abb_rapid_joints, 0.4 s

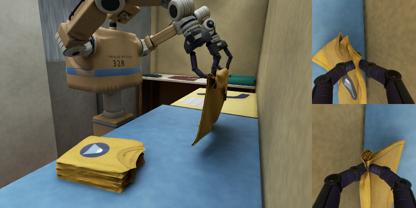R joints 124 13 -113 66 -69 11 -36, 598 -198 1113, 51 1 -86, -86 -1 -51, 1, tips 0 -2 144, 0 16 145. L joints 122 18 -109 70 -73 6 -37, 592 222 1113, 51 1 -86, 86 1 51, 0, tips 0 -2 143, 0 -19 144. Torso joints 496. Base. Camera 719 -834 1169, -44 86 -26, 89 46 2
T_ROB_R: MoveAbsJ [123.5,13.4,-113.2,66.5,-68.9,10.5,-35.7], vmax, fine, tool0;
T_ROB_R: g_MoveTo 0.7;
T_ROB_R: Set_thumb [0.0,-1.6,144.4];
T_ROB_R: Set_index [0.0,15.7,144.7];
T_ROB_L: MoveAbsJ [122.4,17.8,-108.8,69.6,-72.7,6.3,-36.7], vmax, fine, tool0;
T_ROB_L: g_MoveTo 0.0;
T_ROB_L: Set_thumb [0.0,-2.3,143.2];
T_ROB_L: Set_index [0.0,-18.5,144.1];
Set_torso [496.3];
Set_base [0.0,0.0,0.0];

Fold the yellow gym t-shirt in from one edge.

T_ROB_R: MoveAbsJ [125.0,14.3,-112.8,67.5,-65.3,4.6,-35.3], vmax, fine, tool0;
T_ROB_R: g_MoveTo 0.0;
T_ROB_R: Set_thumb [0.0,24.4,125.7];
T_ROB_R: Set_index [0.0,-24.1,119.8];
T_ROB_L: MoveAbsJ [124.7,18.1,-110.2,70.2,-68.2,2.1,-36.1], vmax, fine, tool0;
T_ROB_L: Set_thumb [0.0,-26.6,125.6];
T_ROB_L: Set_index [0.0,19.1,122.3];
